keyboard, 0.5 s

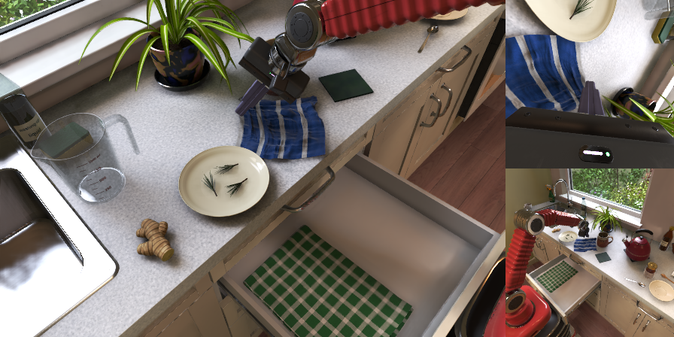R -60 544 647, -52 82 23, -76 -57 32, 0. Camera 882, -5 76 65, 100 7 0

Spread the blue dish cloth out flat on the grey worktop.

> d10 f1 w6 i9 q1 l7
